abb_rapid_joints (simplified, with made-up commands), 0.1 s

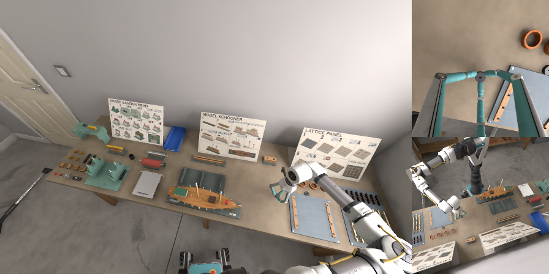R joints 100 85 -107 102 -92 79 -42, 433 -455 34, 1 0 -100, -51 -86 0, 22, tips 0 -17 199, 14 9 199, -15 9 199. Torso joints 310. Camera 109 -16 1030, 62 -3 -78, -6 -100 -1
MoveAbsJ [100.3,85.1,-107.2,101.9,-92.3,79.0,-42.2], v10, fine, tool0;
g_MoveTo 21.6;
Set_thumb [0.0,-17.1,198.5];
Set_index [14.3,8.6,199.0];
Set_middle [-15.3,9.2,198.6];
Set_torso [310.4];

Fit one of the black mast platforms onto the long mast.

MoveAbsJ [100.3,85.1,-107.1,101.9,-92.2,79.1,-42.2], v10, fine, tool0;
g_MoveTo 6.8;
Set_thumb [0.0,-7.6,195.1];
Set_index [0.4,2.4,194.1];
Set_middle [-2.6,1.8,193.9];
